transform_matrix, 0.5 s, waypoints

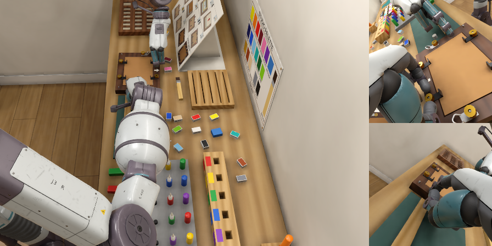R 463 168 12, 2 23 -97, 15 96 23, 0, tips 44 96 117, 40 136 150, 7 50 80. L 599 351 25, 0 -2 -100, 27 96 -2, 9, tips 24 -37 133, 26 -79 135, 9 -55 93. Base. Camera 285 -734 988, 25 60 -76, 94 -34 4
right matrix: -0.988 0.150 0.022 0.463 0.151 0.961 0.233 0.168 0.014 0.233 -0.972 0.012; gripper: 0.000; thumb: 0.044 0.096 0.117; index: 0.040 0.136 0.150; middle: 0.007 0.050 0.080
left matrix: -0.963 0.269 0.002 0.599 0.269 0.963 -0.020 0.351 -0.007 -0.018 -1.000 0.025; gripper: 0.009; thumb: 0.024 -0.037 0.133; index: 0.026 -0.079 0.135; middle: 0.009 -0.055 0.093
base: 0.000 0.000 0.000

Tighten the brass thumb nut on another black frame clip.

right matrix: -0.989 0.148 0.019 0.462 0.149 0.979 0.142 0.162 0.002 0.143 -0.990 -0.009; thumb: 0.045 0.096 0.118; index: 0.036 0.108 0.156
left matrix: -0.950 -0.311 0.011 0.602 -0.311 0.950 -0.021 0.353 -0.004 -0.024 -1.000 0.022; gripper: 0.000; thumb: 0.025 -0.045 0.131; index: 0.027 -0.073 0.133; middle: 0.009 -0.055 0.090
